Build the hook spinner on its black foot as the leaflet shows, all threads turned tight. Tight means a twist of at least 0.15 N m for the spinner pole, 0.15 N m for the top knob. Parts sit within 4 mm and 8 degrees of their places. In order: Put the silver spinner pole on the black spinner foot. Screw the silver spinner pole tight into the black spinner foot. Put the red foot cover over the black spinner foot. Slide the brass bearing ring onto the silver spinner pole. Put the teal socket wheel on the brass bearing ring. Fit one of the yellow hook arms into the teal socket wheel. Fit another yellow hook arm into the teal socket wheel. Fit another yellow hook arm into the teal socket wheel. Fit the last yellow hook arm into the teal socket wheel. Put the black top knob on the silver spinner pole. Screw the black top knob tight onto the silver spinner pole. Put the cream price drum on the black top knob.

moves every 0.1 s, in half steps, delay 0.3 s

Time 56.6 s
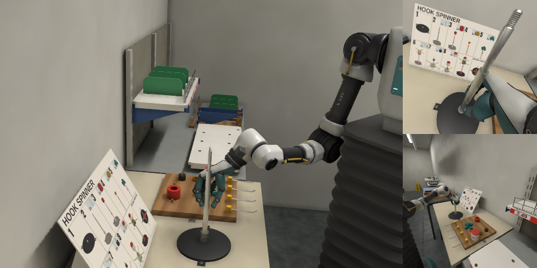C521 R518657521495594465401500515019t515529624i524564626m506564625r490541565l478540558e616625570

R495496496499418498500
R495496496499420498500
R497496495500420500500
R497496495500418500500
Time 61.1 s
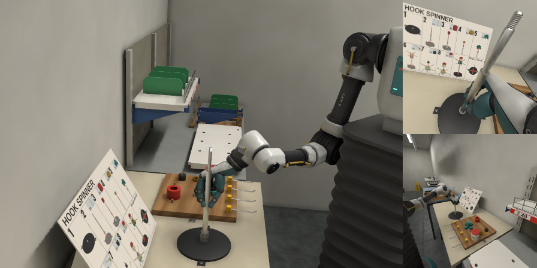C521 R518657521485593467409500542006t515536624i524556625m506560625r490541557l479541551e618625565

R510496500502542499500
R510496500502538499500
R510494500503538498500
R509494499502540496500
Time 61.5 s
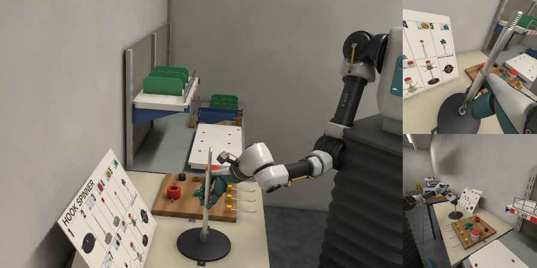C521 R518657521468593482451500587007t516535624i524556625m506559625r490542556l478541551e615622547

R509496496501558497500t500520493i497489496m500489495r500501499
R508496494501580497500
R508496494501586497500
R508496494501578497500
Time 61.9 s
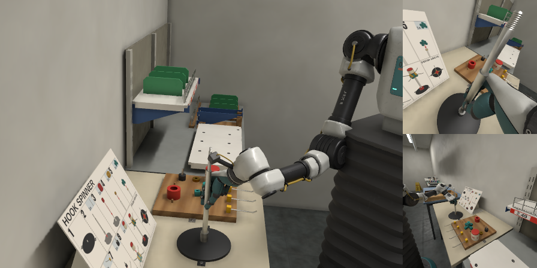C521 R518657521465593492478500598007t517535624i524555625m505558625r490542556l478541551e610618541

R508496494501570497500t500521492
R509496496501548497500
hold
R511496498501504497500
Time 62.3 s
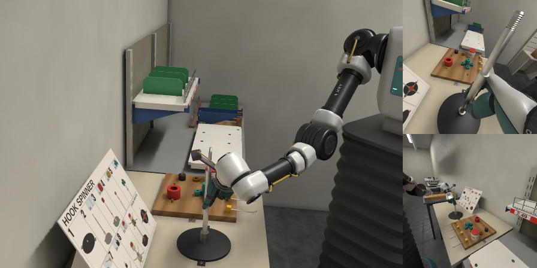C521 R517657521466593512535501594007t516534624i523555625m506558625r490543556l478541551e594605530

hold
hold
R504496499500500500500
Rt499522492i498490496
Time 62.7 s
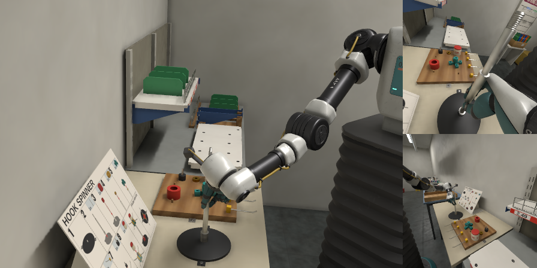C521 R517657521469593519554501584007t516534624i523555625m506557625r490543556l478541551e587597527

hold
R504496499
R503496501500500500500
hold
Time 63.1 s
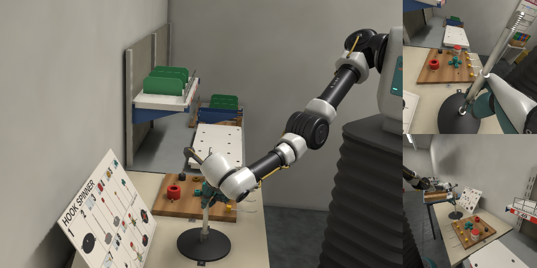C521 R517657521469593519555501584007t515534624i523554625m506558625r490543556l478541551e586597527

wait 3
R506496498502494499500t499512496i499495498m500494497
R511496498501486497500t500501500i500499500m500499500
R512496499501462497500t500498500i500502500m500502500
R510496500500438500500t499496500i500504500m500504500
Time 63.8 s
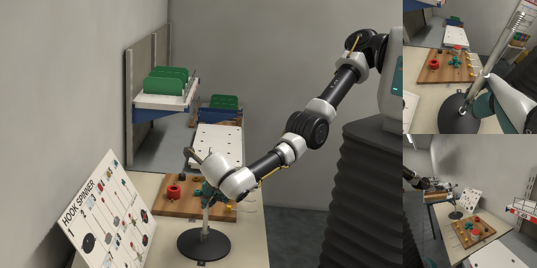C521 R517657521469593519555501584007t515534624i524554625m506558625r490543556l478541551e586596526

R509496503500420500500t499495500i500509500m500506500r500499502l500499501
R506496505501410502500i500507499m500504500r500498504l500499503
R502498506501402502500t500500499i499506499l501498507
R500498507501396502500t500501500i500501500r500499506
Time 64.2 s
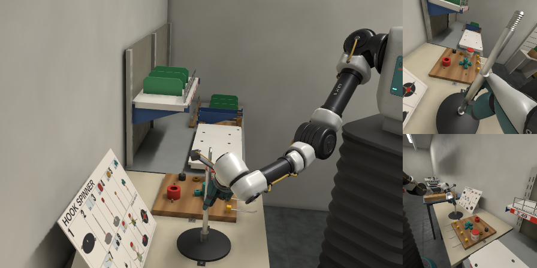C521 R518657520466594508525501597014t516531625i524559626m506560625r490543556l478541551e595606530

R498496508501394502500l500500503
R497496507501392502500r500500504l500500502
R496496505498396501500l500500502
R497496502498400501500r500500502
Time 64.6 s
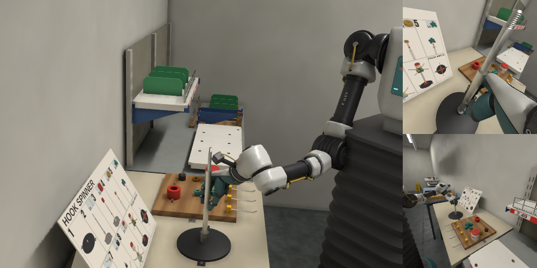C521 R519657521469594483453500588020t515529624i524565625m506563625r490541562l479539557e613620544

R497496499498402501500
R496496498500408500500r500499501
R494496499500412500500
R493496497499414498500r500500501
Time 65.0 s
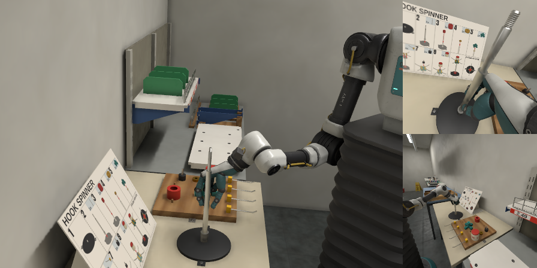C521 R518657521489594466405500531019t515529625i524564625m506563625r490541565l478539559e618625565

R495496496499414498500
R495496496499418498500
R497498495499420498500
R497496495499420498500
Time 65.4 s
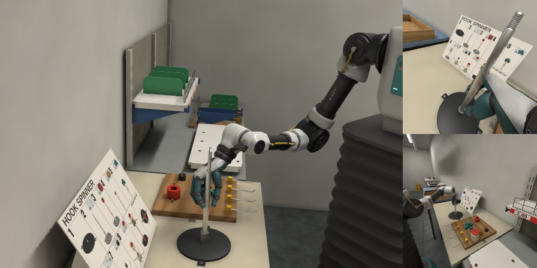C521 R518657521512594467406500467019t515529625i524564625m506563625r490540566l478539559e607621584

R497494495499418498500
R497494495500416500500
R498496494500416500500
R501496494500426500500
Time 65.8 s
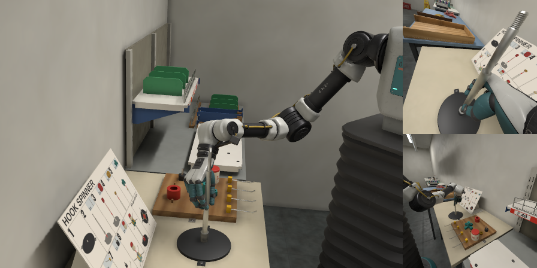C521 R518657521529594480441500419019t515529625i524564625m506563625r490540566l478539559e591613586

R501494494500434500500
R504494495500446500500
R505494497500458500500
R504496499500466500500
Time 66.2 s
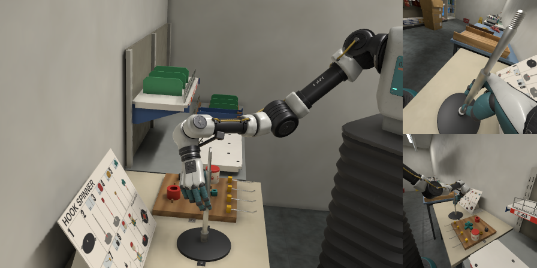C521 R517657521536593498494500400019t515529625i524564625m506563625r490540566l478539559e576603570

R504494499501478502500
R507494500501492502500
hold
hold
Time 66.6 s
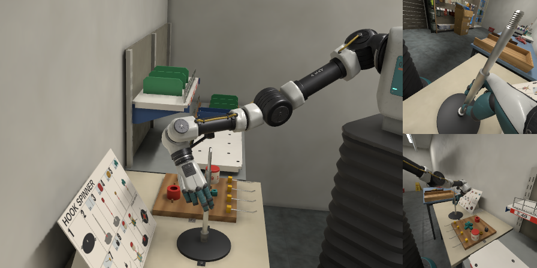C521 R517657520535593508524499403019t515529625i524564625m506563625r490540566l478539559e566589555

R503496501500502500500t500506499i500495500m500496500
R501496502500506500500
R501496502500512500500t500506500i500495500m500496500
R504498502500518500500t500499500i500494500m500496500
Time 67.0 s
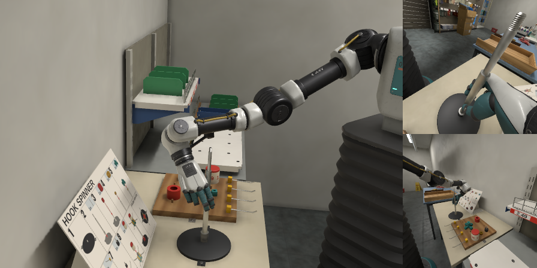C521 R517657521534593509526500403019t515529625i524564625m506563625r490540566l478539559e565588553

R507496503500532500500m500498500
R505496504500544500500t500502500i499499500m501500500
R505498507500552500500t501512497i498497498m500497498r500500499l501500499
R505498507500564500500t501520494i498493497m500492496r500500497l501500497
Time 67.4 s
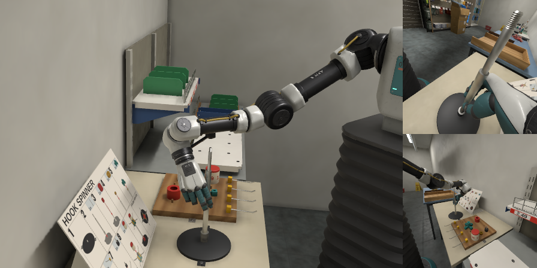C521 R517657521535593505515500401011t515532625i524558626m506559625r490540566l478539559e567592557

R506498505500576500500t502523491i498489495m499488494
R506498505500582500500r500500497
R505498504500584500500i498489496m499487494r500500497l500500498
R505496504498586501500t504520492l500500498
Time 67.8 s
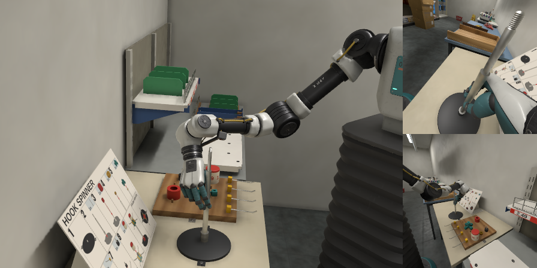C521 R517657521535593491472501404008t514536624i524557625m507560625r490540564l479539557e578605574

R505496504499586503500r500500497l500501498
R505496504500584500500r500500497l501501498
R507496503500588500500
R507496503500588500500r500501497l500501498
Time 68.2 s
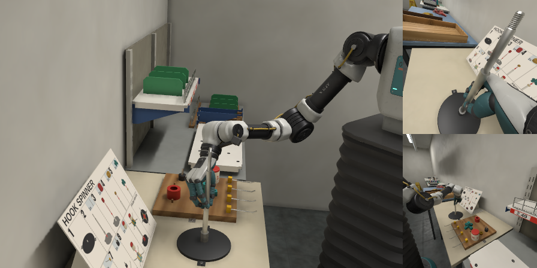C521 R518657521522593472422500438006t514537624i525556625m506560625r490540561l479539555e594615588

R507496503502588499500t503518493i497491496
R507496503502590499500t503519493i497490496r499501498l499501498
R508496502503594501500r499501499
R508496502503600501500t503520492
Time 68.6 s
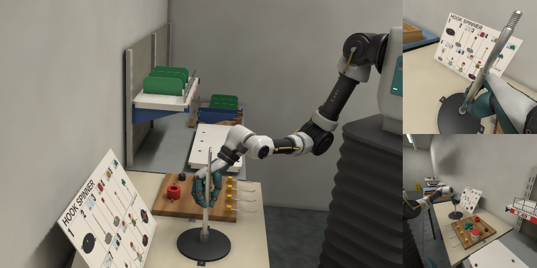C521 R518657521501593463400500497006t515537624i525556625m506560625r491541558l479541552e610623581

R510496500502606499500r500502499
R509496499502612499500
R509496499502614499500
R508496497501610497500
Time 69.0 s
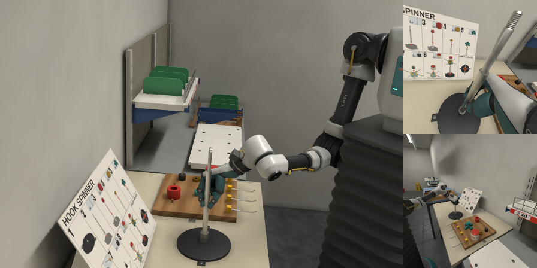C521 R518657521477593471422500562007t516536624i524556625m506560625r490542556l478542551e619625560

R508496497501604497500
R508496497502596496500
R508496497502584496500
R509498499501574497500t508521492m499486493
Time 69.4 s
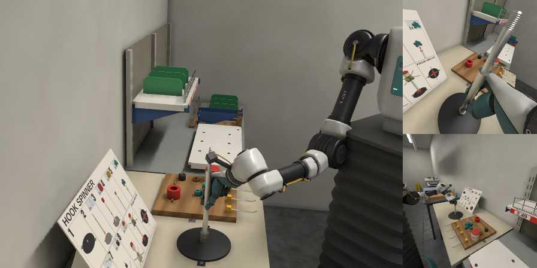C521 R517657520463593496491501600006t513536624i524555625m506559625r490543556l478542551e609617540

R510496500499558496500
R511496502499530496500t512520493m499485493
hold
Rt514520493
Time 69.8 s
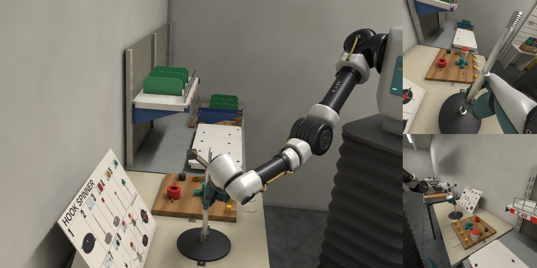C521 R517657520467593517547501588005t509537623i524553625m506561626r490543556l478542551e591602528

hold
R513498501t508511497i499496498m499491496
Rt501501500i500499500m500499500
R514504503501496497500t500498500i500502500m500502500
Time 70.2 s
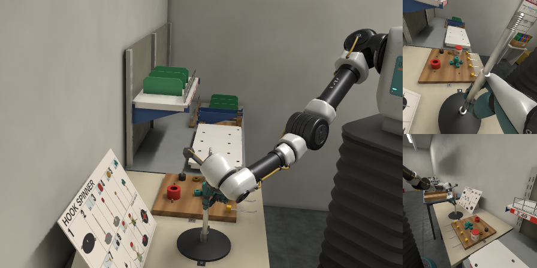C521 R517657520468593519553501585005t509537623i524553625m507561626r490543556l478542551e587597526

R514512503503482501500t500496500i500504500m500504500
R512522504504464502500t501492500i500512500m500509500r500499502l500499501
R509532503503448505500t504488500i500515500m500509500r500498504l500499504
R505538504502438506500t505490501i499515500r500497505l500499503
R503540505502434506500t505495500i499507500m500502499r500499506l501499505
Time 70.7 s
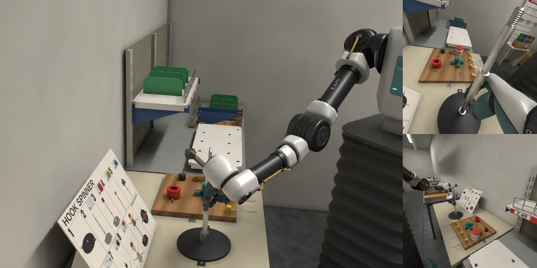C521 R518658521467593518549501587011t508533624i525556625m507563626r490543556l478542551e589600527

R503542505501432504500t503499500i499501500l501500503
R503542505501432504500r500501503l500500503
R502540506501432504500r500500502l500500502
R502542506499432503500r500500502
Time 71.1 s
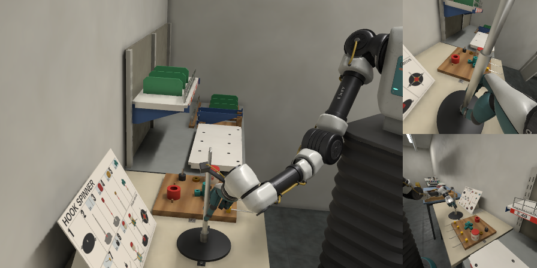C521 R518666521459591503508500600034t513522624i524572625m507571626r490540561l478540555e603613535

R501540504498434501500
R499536506498440501500r500499501l501500501
R499530503498448501500
R498522501500460500500
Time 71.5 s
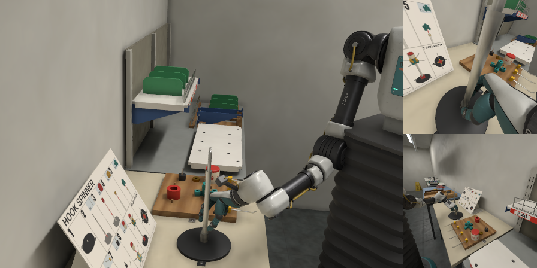C521 R518676521461590482459500591033t515522624i524571625m507571625r490541565l478540558e616622548

R500514500500474500500l500499501
hold
hold
hold
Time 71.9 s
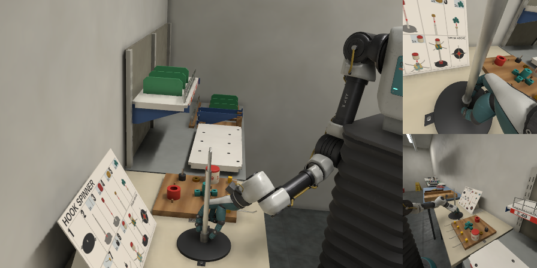C521 R518683521470590468427500568033t515522624i524571625m507571625r490540566l479540559e620625558

R500498500500500500500
Rt500504500i500496500m500496500
hold
R502496499m500496500
Rt500503500i500496500m500496500
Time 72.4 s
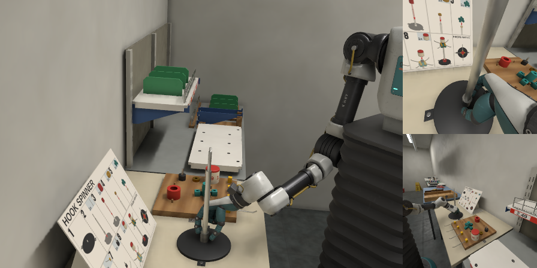C521 R518684521472590467424500565033t515523624i524571625m507571625r490540566l479539560e620625560

Rm500496500
Rt500503500i500501500m500496500
Rt500503500m500495500
Rm500501500
Rt500503500i500498500m500498499
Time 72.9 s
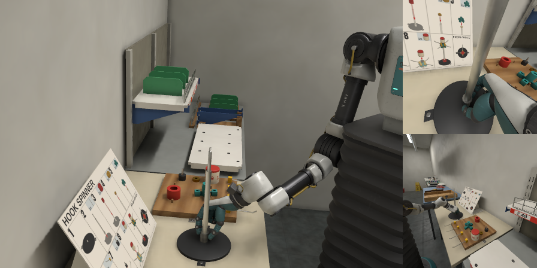C521 R518684521472590467424500565023t515528624i524566625m507565625r490540566l479539560e620625560

Rt501515495i499491498m499492496r500501498l500500498
Rt503526490i498485496m499485494r500500497l501500497
Rt502523491i498488496m499487495r500500497
R502498499500504500500t502520493r500500497l501501497
R501500497500510500500i499489497r500500497
R501500497500516500500t502521493m500489496r500500497l501500498
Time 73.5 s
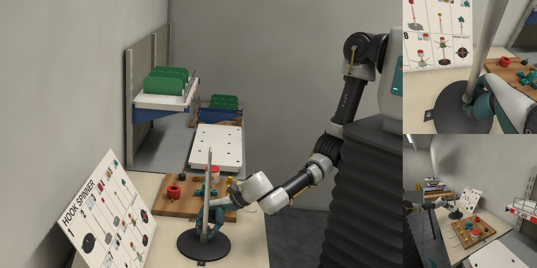C521 R518684521472590467424500565018t515531624i524565625m506563625r490540564l479539558e620625560

R502500496500520500500t503523492i499489497m500488495r500500497l500500498
R502500496500524500500t504526490i498488496m499487494l500500498
R501500497500524500500t505528488i498486495m499484493r500501497l500500498
R502500499500524500500t506530487i498485495m499483492l500501498
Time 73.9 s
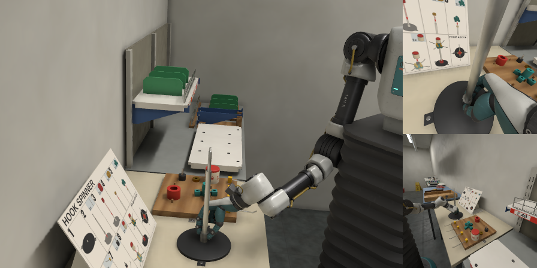C521 R518684521469590469430500571017t514531624i524565625m506562625r490540560l479540555e619625558

R503500498500524500500t508529488
R502500499500522500500r499501499
R502500499500520500500
R502500499500518500500t510528488m498482491r499501499l500501499
